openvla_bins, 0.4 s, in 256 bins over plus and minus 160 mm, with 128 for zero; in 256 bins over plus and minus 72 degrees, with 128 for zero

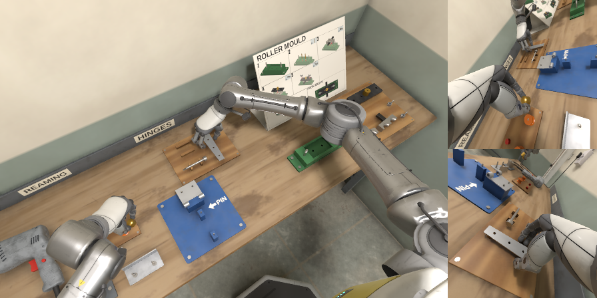R -55 -31 1069, -3 51 86, -85 43 -29, 40, tips 14 23 134, 26 78 135, 7 79 135, -11 44 71. L -263 204 799, -2 50 86, -22 84 -49, 7, tips 16 -35 134, 16 -68 136, 7 -48 73, -11 -45 64. Camera 935, 2 -50 -86

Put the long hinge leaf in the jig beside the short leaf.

128 128 128 128 128 128 72 129 132 128 128 123 128 128 123 128 128 128 128 128 128 128 128 128 128 0 128 128 128 128 128 128 128 128 128 128 128 128
